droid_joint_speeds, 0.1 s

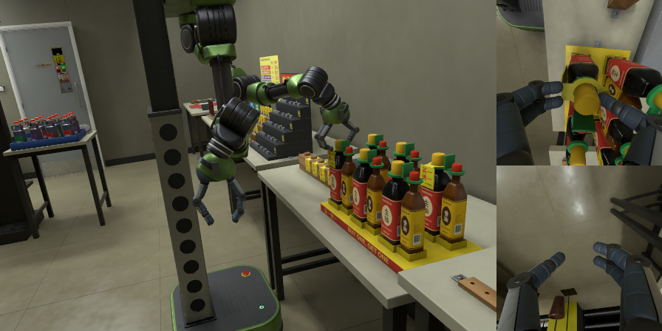R joints 97 4 115 -41 -104 -99, -40 -640 196, -3 -21 -98, 99 -17 1, 42, tips 0 -30 145, 12 29 147, -12 29 146. L joints -68 49 50 -38 -82 -114, 405 -388 234, 3 -1 -100, 100 -3 3, 44, tips 0 33 130, 12 -29 130, -12 -29 131. Torso joints 674. Base. Camera -146 -1378 536, 23 93 -29, 96 -27 -10

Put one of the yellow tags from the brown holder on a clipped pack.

[0.00, 0.00, 0.00, 0.00, 0.00, 0.00, 0.67, 0.000, 0.000, 0.000, 0.000, 0.000, 0.000, 0.000, 0.000, 0.000, 0.00, 0.02, 0.20, 0.02, -0.17, -0.13, 0.61, 0.000, 0.011, 0.022, 0.000, -0.009, 0.009, 0.000, -0.009, 0.001, 0.000, 0.000, 0.000, 0.00]
